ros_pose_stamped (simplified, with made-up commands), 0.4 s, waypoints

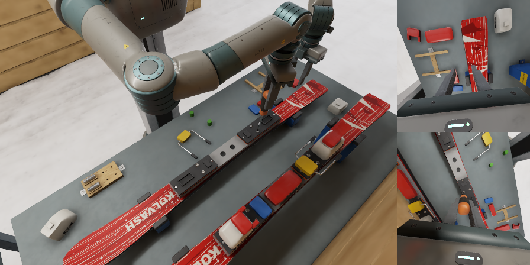R 565 102 268, 0 0 -100, -86 52 0, 29. L 490 403 143, 0 0 -100, 100 0 0, 50. Base. Camera 833 -361 801, -48 33 -81, 62 78 -4
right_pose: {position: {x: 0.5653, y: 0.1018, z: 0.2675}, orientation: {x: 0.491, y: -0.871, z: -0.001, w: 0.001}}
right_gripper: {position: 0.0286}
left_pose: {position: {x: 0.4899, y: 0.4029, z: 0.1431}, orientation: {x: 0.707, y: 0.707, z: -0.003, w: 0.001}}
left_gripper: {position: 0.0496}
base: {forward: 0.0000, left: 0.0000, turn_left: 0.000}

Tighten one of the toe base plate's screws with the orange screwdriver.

right_pose: {position: {x: 0.5558, y: 0.0308, z: 0.3033}, orientation: {x: 0.784, y: -0.621, z: -0.001, w: 0.001}}
right_gripper: {position: 0.0000}
left_pose: {position: {x: 0.4891, y: 0.4028, z: 0.1435}, orientation: {x: 0.707, y: 0.707, z: -0.002, w: 0.001}}
